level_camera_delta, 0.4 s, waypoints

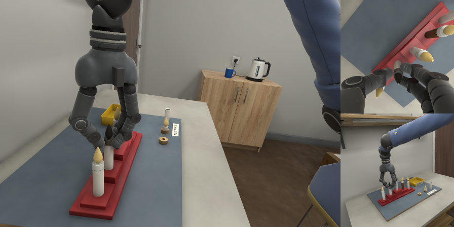R -102 220 366, 0 100 0, 78 0 63, 11, tips 0 -20 176, 15 16 178, -15 11 178. Camera 1198, 5 38 92, 99 -12 0

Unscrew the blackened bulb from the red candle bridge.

R497500502501599500512t500498500i500506500m500512500
